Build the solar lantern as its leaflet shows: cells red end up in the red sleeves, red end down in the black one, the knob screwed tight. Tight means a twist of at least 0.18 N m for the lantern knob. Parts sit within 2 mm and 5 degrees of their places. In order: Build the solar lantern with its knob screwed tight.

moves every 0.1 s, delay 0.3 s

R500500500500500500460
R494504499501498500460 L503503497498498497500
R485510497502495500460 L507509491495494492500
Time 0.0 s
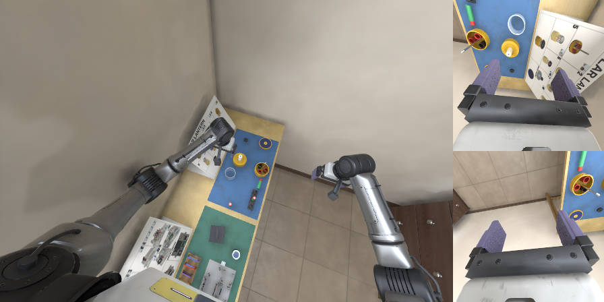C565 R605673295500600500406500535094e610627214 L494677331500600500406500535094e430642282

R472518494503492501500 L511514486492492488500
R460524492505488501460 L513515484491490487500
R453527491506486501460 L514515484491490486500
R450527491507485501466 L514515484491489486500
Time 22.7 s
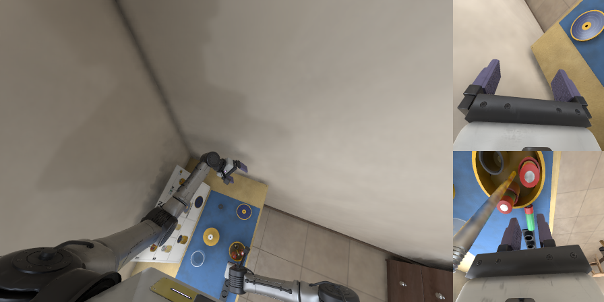C565 R510738203500600500595500468031e580650196 L516700309577559478437569465094e440655250

hold
R500510499500503500500
R500520499500506500500
R500525499500505500500
R500523500
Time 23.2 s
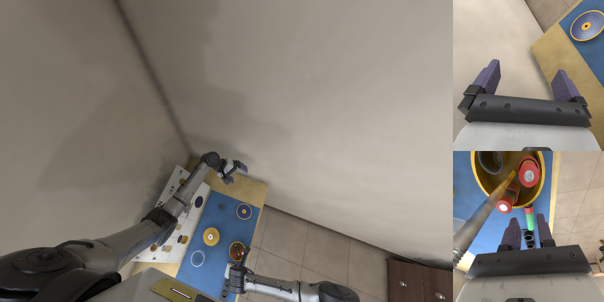C565 R510738204500600500595500468031e580650196 L516700309577559478437569465094e440655251

R501516500
R500509500500500500469
R500504500
R500502500
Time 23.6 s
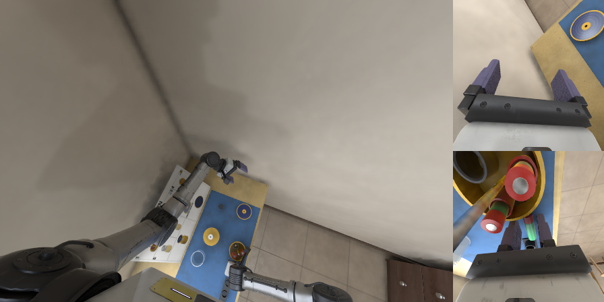C565 R510748203500600500593500463031e575653195 L516700309577559478437569465094e440655251

hold
hold
hold
hold
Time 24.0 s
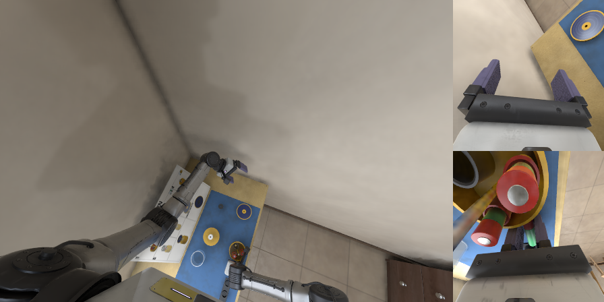C565 R510750203500600500593500463017e574653195 L516700309577559478437569465094e440655251

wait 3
R501501501
hold
hold
L499500490498498498460
R501499501 L497499479497496495460
R501491500 L495500463494494491460
R500481499500501500500 L494498454493492489500
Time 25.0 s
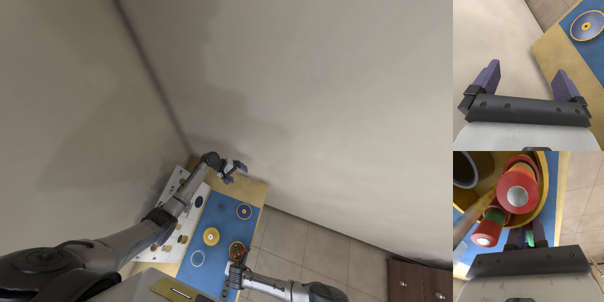C565 R510750203500600499593500463017e574653195 L516700309577559478437569465094e440655251

R500471500500505500500 L493498447492491487460
R500465500500509500500 L492497447492491487460
R500462502500514500500e518493494 L492497448491491487467
R501462503500518500500 L492496448491490487500
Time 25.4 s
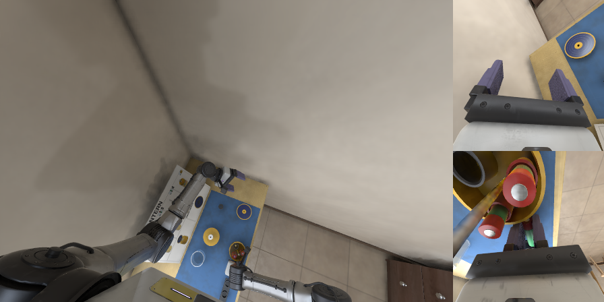C565 R511746203500600500593500462017e577652195 L515699296585549481448572455080e437658235

R502462505500519500500 L492496448491491487500
R503462506500519500500 L492497448492491487500
R505463510500519500500 L492497449492491487500e504482448
R506466512500518500500 L492498452492491488500
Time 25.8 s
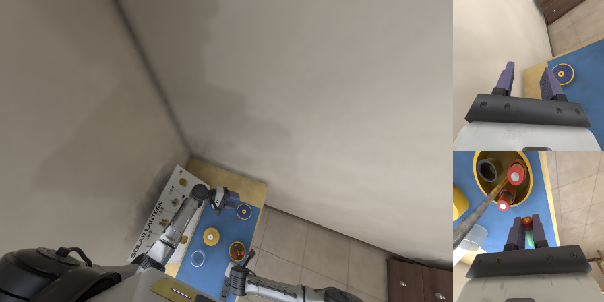C565 R511731205500600500584500446017e584649192 L511698274594531488469574440044e433657211

R504479508500512500500 L495499469495494492500
R501492504
hold
hold
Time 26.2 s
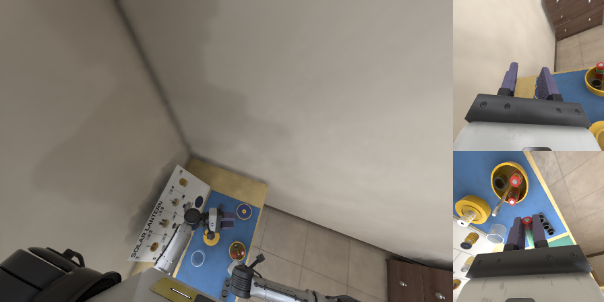C565 R513714208499600500565500424017e590646188 L507697251599511500492569428038e434649187

R503487507499508500500 L497500479496497495500e494494487
R507474516499516500500 L493500458493493490500e489486474
R510470521500519500500 L490502446491491487500e485482470
R511474523500518500500 L491503449492491487500e487484475
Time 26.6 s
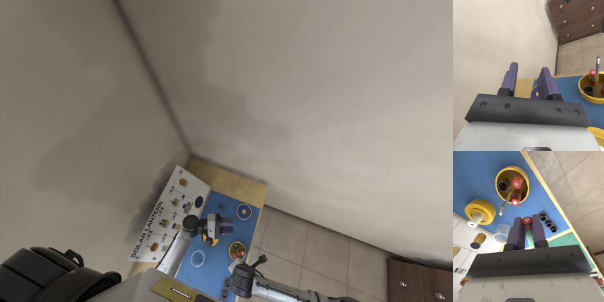C565 R513714209499600500564500423017e590646188 L507697250600509500494569428038e434649187

R510481523500515500500 L491504452492491488500e492487480
R508488517500511500500 L492505456492492489500e495489485
R505495509500506500500 L494505467494494492500e495494492
R502498504 L495504479497496494500e497498497
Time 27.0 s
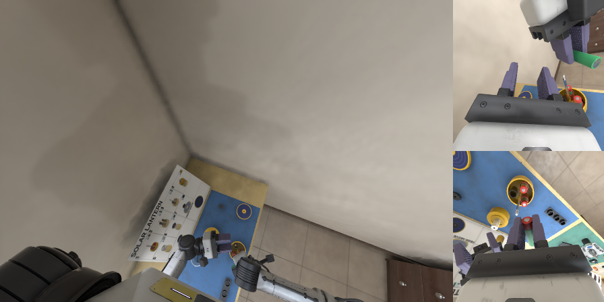C565 R517702218499600499541500409017e593644188 L503697229599492513515559421038e428641174

L497502490
R500499501 L499501495
L500500499499500500500
hold
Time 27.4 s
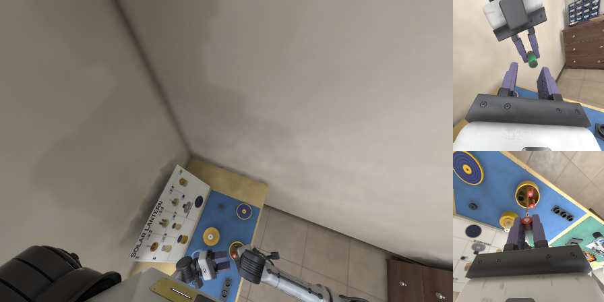C565 R520701222499600499534500406017e595646190 L502701218596483522528551419038e428641172

L500500500500500500500
hold
hold
L510500503e501503504
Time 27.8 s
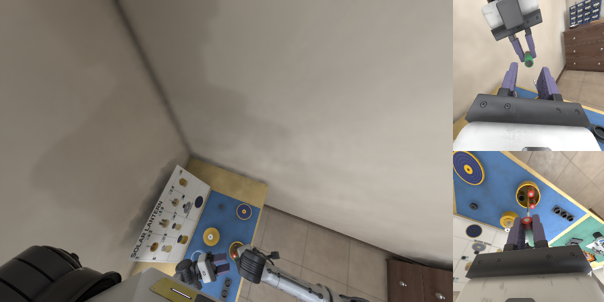C565 R519699222499600500534500406017e594644189 L501699216596482522528550418038e427639171

L520500506500499501500e503506508
L526500509e506507510
L523501508500500500462e506507510
L515501505500500500500e505506507
L508500503e502503503
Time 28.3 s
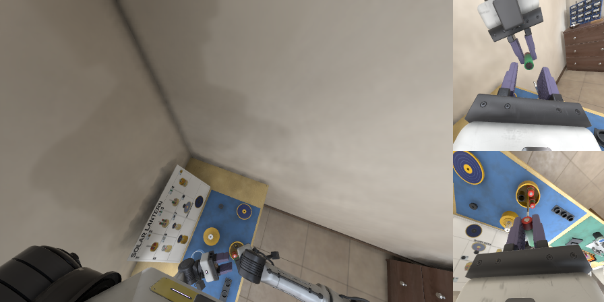C565 R520701223499600500535500406017e595645190 L507701219596483524529550419038e430643174

hold
hold
R500500500
hold
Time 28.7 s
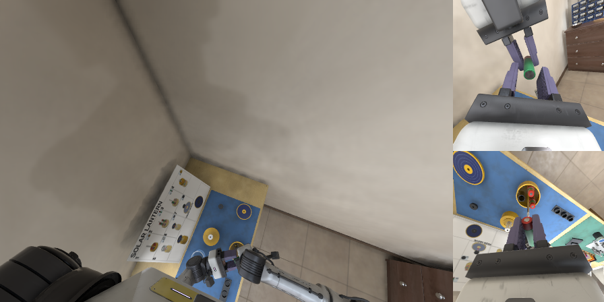C565 R520701222499600500535500406017e595646190 L512701221596483524529550419031e431644176

hold
hold
R501500500500500500519
hold
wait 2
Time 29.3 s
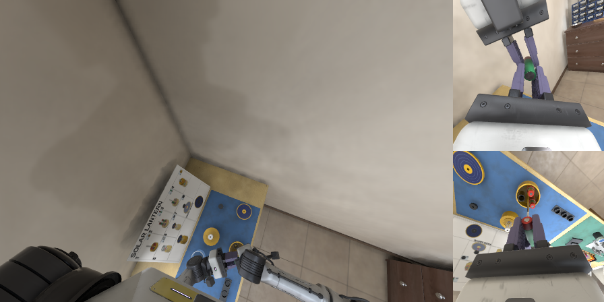C565 R520701222499600500535500406017e595646190 L513701221596483524529550419017e431644176

hold
hold
hold
Le495502504
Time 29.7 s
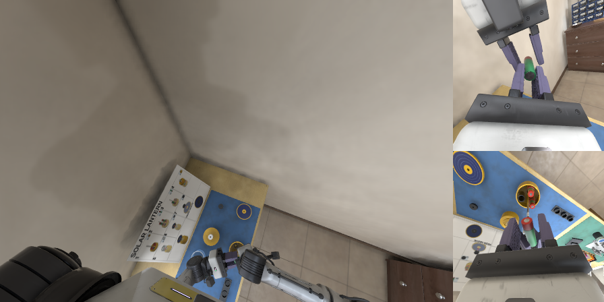C565 R520701222499600500535500406036e595645190 L513701221596483524529550419017e431644176

Le489503507
R501500501 L499500500e486504509
R509500504 L492500497e486501504
R520500507 L485500495
R533500510 L483499495499502506500
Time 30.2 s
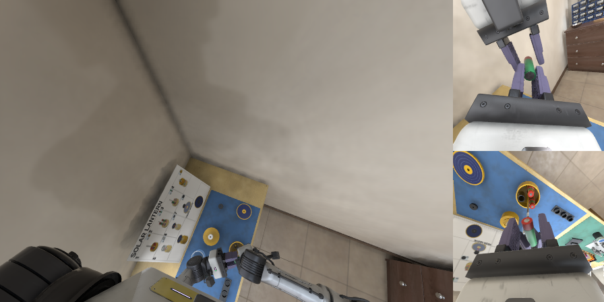C565 R519699222499600500534500406036e594644188 L512699220596483523529550418017e428643177

R542500510 L487497498499503513500
R550499505 L490498503498504517500
R553498497 L492501508498505518500
R554499489 L493504511498505518500
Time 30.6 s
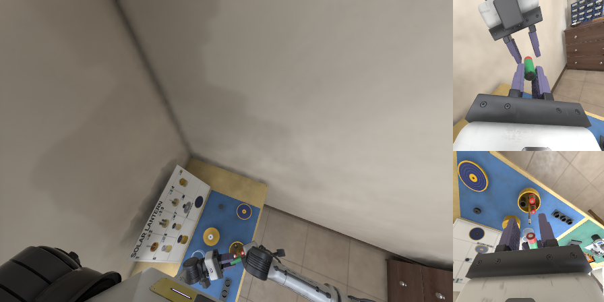C565 R529699225499600500534500406036e603637188 L506699218597489521524551417017e418641176

R553500484 L494506512499505518500
R551503481 L497508511499505518500
R549506482 L498510511498505518500
R538508487 L498510510498504517500
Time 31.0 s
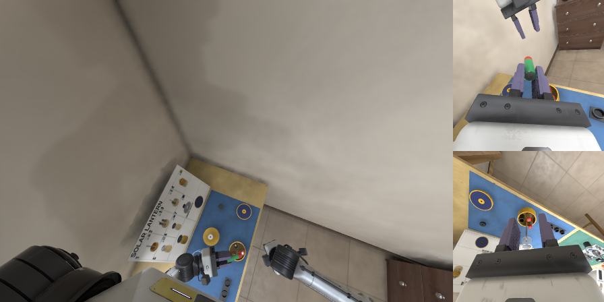C565 R551699223499600500534500406036e617623179 L503700222598515515505553415017e406640180

R526507491 L499508509499503514500e483508533
R516506495 L500507508499503512500e502504505
R494500502 L498501501500500500500
hold
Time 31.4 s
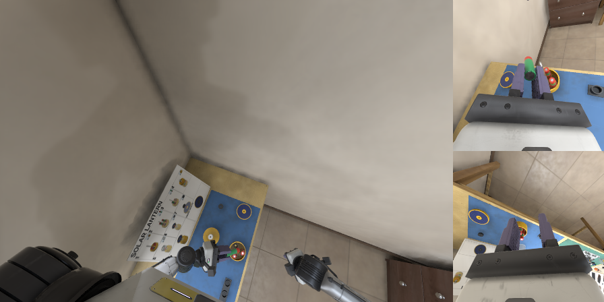C565 R569701216499600500534500406036e623612172 L503704226592538508487550414017e395644196

hold
hold
hold
hold
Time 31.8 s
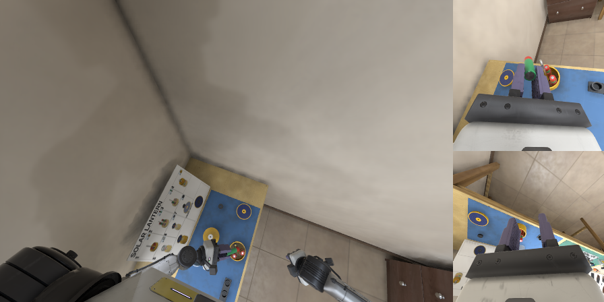C565 R568701216499600500534500406036e623612173 L503704226592538508487550415017e395644196

Le506498489
L500499500e512496479
Le517495473
Le514496479
hold
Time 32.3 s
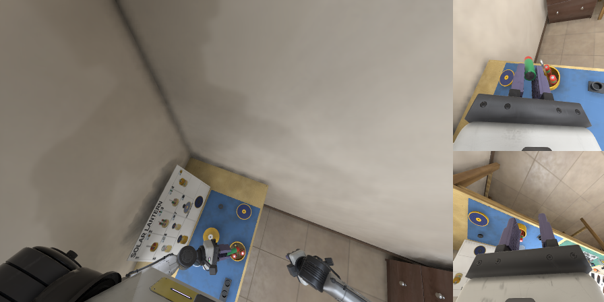C565 R568701217499600500534500406036e623612173 L502704226592538508487550415017e396643194

hold
hold
L506501508501501503500
L512502516501503505500
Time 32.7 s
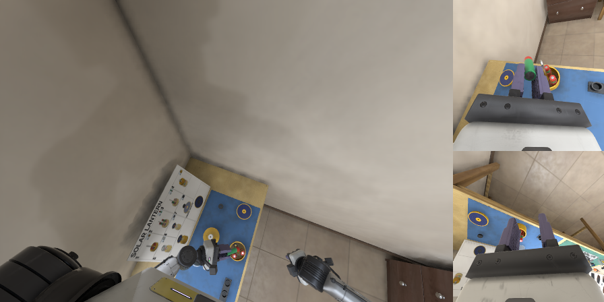C565 R568701216499600500534500406036e623612173 L503704226592538508487550414017e401642186

L515505522502508509500
L512509520503511512500
L509513516504512515500
L507514511503512516500
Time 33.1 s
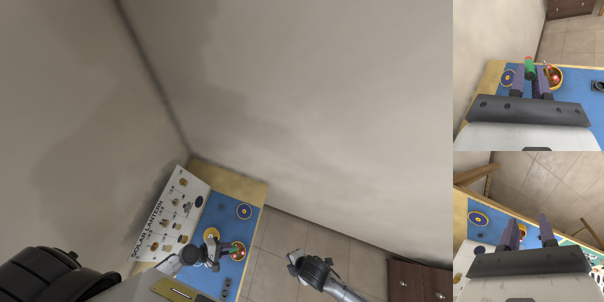C565 R568701217499600500534500406036e623612173 L506704230590542506482550416017e405645191

L506514506503512516500
L504514502504512515500
L504514498504513515500
L503513496503513515500
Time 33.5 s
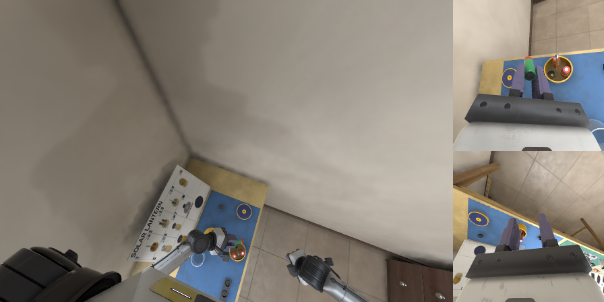C565 R568701216499600500534500406036e623612173 L509709235581558495460549422017e411649194

L503511495503513515500
L502510494504512515500
L500509493504512515500
L500508493503513515500
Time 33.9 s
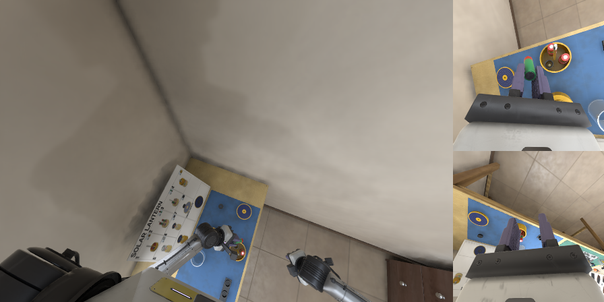C565 R568701216499600500534500406036e623612173 L511715235565575485437541434017e418652198

L500508493503513515500
L500507494504513515500
L500506493504512515500
L499506494503512515500
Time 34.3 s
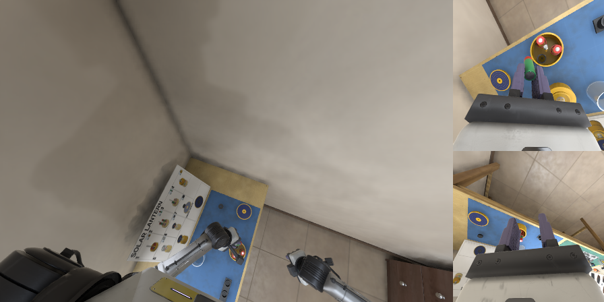C565 R568701216499600500534500406036e623612173 L511719233544587479419529449017e424654201

L499506494503512515500
L499506495503512514500
L500510496502508509500
L500513498501503504500
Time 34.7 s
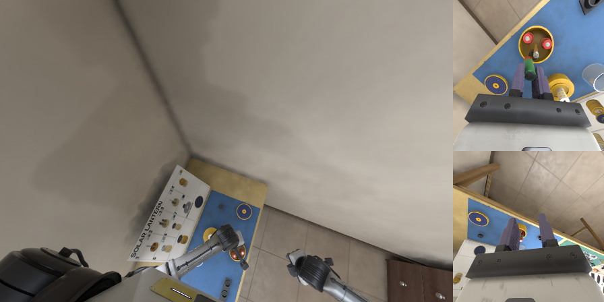C565 R568701216499600500534500406036e623612173 L511721230520596479407512466017e431655205

L499510500
L499505501500500500500
L500501500
hold
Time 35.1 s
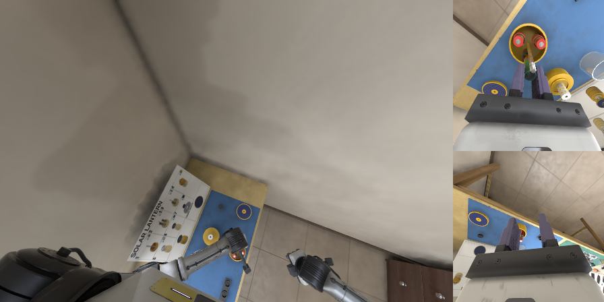C565 R568701216499600500534500406036e623612173 L511726228504598480403499477017e437656208

hold
hold
hold
L501505500
